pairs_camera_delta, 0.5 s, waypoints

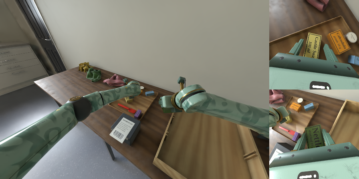R 169 68 477, -5 18 98, 100 -4 6, 54. L -54 43 722, -24 23 94, 94 -20 29, 70. Base. Head 8 37. Camera 504, 0 -80 -60

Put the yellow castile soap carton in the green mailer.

R: position x=+0 y=+0 z=+0 grip=-2 | L: position x=-2 y=+8 z=+15 rotation rx=+0.3 ry=+0.3 rz=+0.0 grip=-1 | base forward=+0 left=+0 turn_left=+0.0
